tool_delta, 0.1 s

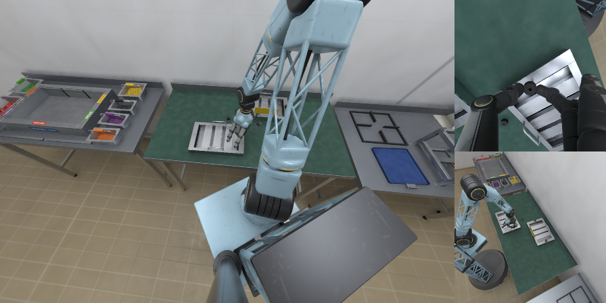R 96 739 581, 0 100 -1, -66 -1 -75, 21, tips 0 -24 175, 30 105 172, 0 21 177, -30 99 175. Base. Camera 837, 0 86 51, 100 0 0

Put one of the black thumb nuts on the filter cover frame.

R482505503501499496485t500508498i500502499m500489496r500500500 B500500500
